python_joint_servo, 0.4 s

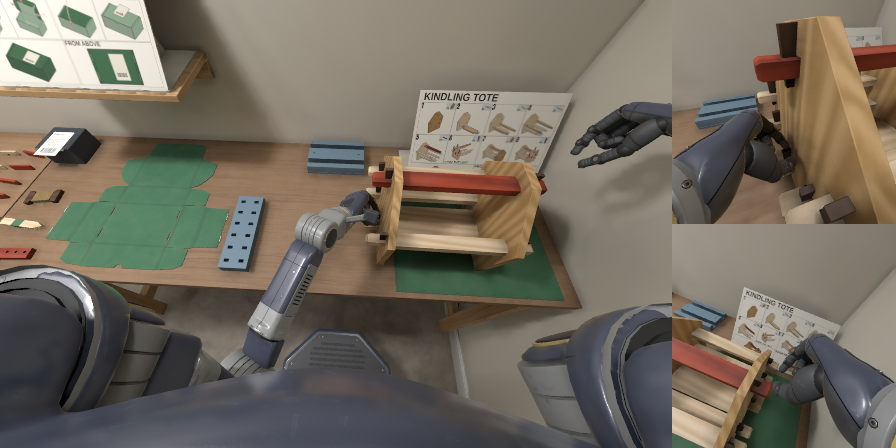R joints 74 67 -39 83 77 -97 1, 468 -441 1199, 0 34 -94, 100 -1 0, 7, tips 15 31 125, 15 62 125, 6 44 74, -10 40 66, -21 39 59. L joints 84 -10 -110 101 4 -49 30, 455 -85 968, 10 -61 -79, -99 0 -13, 6, tips 16 -32 124, 15 -63 126, 6 -44 71, -10 -40 65, -21 -39 59. Torso joints 689. Base. Head 4 60. Camera 99 2 1534, 50 3 -87, 6 -100 0
right.servo_j([1.297, 1.177, -0.683, 1.451, 1.351, -1.697, 0.026])
right.gripper.move(0.007)
right.move_thumb(0.015, 0.031, 0.125)
right.move_index(0.015, 0.062, 0.125)
right.move_middle(0.006, 0.044, 0.074)
right.move_ring(-0.010, 0.040, 0.066)
right.move_little(-0.021, 0.039, 0.059)
left.servo_j([1.475, -0.179, -1.922, 1.764, 0.065, -0.854, 0.528])
left.gripper.move(0.006)
left.move_thumb(0.016, -0.032, 0.124)
left.move_index(0.015, -0.063, 0.126)
left.move_middle(0.006, -0.044, 0.071)
left.move_ring(-0.010, -0.040, 0.065)
left.move_little(-0.021, -0.039, 0.059)
torso.move(0.689)
base.move(0.000, 0.000, 0.000)
head.move(0.061, 1.048)

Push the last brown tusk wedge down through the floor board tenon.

right.servo_j([1.296, 1.177, -0.683, 1.448, 1.351, -1.696, 0.025])
right.move_thumb(0.015, 0.032, 0.125)
right.move_index(0.015, 0.063, 0.125)
left.servo_j([1.447, -0.148, -1.907, 1.717, 0.082, -0.792, 0.545])
left.gripper.move(0.007)
left.move_thumb(0.015, -0.031, 0.124)
left.move_index(0.015, -0.062, 0.125)
left.move_middle(0.006, -0.044, 0.074)
head.move(0.058, 1.047)
